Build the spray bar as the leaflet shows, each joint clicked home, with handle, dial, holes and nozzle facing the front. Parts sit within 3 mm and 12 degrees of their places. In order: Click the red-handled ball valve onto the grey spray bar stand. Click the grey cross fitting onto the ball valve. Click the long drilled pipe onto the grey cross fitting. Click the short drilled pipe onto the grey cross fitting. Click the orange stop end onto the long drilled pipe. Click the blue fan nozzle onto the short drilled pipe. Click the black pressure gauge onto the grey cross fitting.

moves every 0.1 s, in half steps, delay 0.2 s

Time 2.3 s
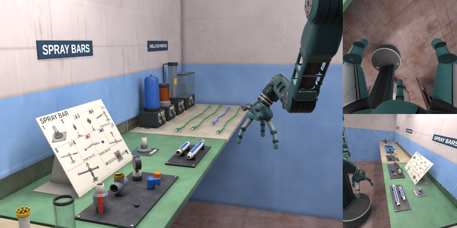C511 R592600600499600507600500509148t500416653i573542653m427542653e606547532

hold
R490500494502496500500t500506500i495497500m505497500
R478502488504488498500t500512500i490494500m510494500
R460504478508480498500t500511500i490494500m510494500
R446504468510472498500t500509500i491495500m509495500
R438504463510468496500t500506500i491495500m509495500
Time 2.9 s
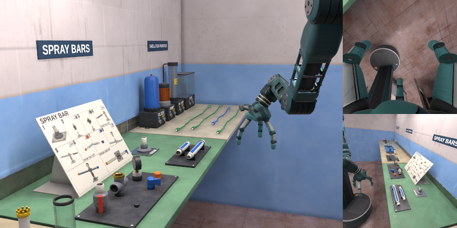C511 R589600598500600509599499515133t500425653i565537653m435537653e605548530

R436504461512466496500t500505500i491495500m509495500
R434504459512464498500t500505500i491495500m509495500
R434504457512464498500t500507500i491495500m509495500
R436502457512466498500t500508500i490494500m510494500
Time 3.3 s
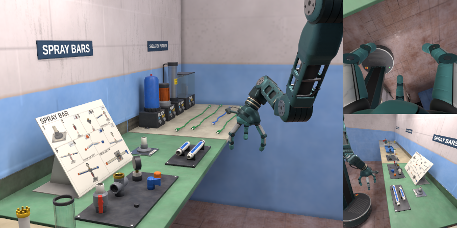C511 R576601590499598517592494538111t500434653i554531653m446531653e600553523

R436502457512466498500t500508500i490494500m510494500
R436500455512464498500t500508500i491495500m509495500
R436500453512464496500t500508500i496498500m504498500
R438500453512466496500t500508500i497498500m503498500
